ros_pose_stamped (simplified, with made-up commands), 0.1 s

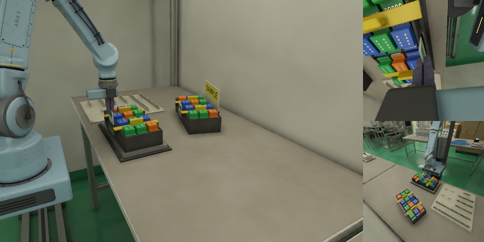R 365 125 119, 0 0 -100, -100 0 0, 2. Base. Camera 167 -788 441, 45 81 -38, 88 -48 1
pose: {position: {x: 0.3655, y: 0.1250, z: 0.1195}, orientation: {x: 0.708, y: -0.706, z: -0.001, w: 0.001}}
gripper: {position: 0.0017}
base: {forward: 0.0000, left: 0.0000, turn_left: 0.000}

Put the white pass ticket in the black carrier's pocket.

pose: {position: {x: 0.3655, y: 0.1250, z: 0.1145}, orientation: {x: 0.708, y: -0.706, z: -0.002, w: 0.001}}
gripper: {position: 0.0000}
base: {forward: 0.0000, left: -0.0001, turn_left: 0.000}
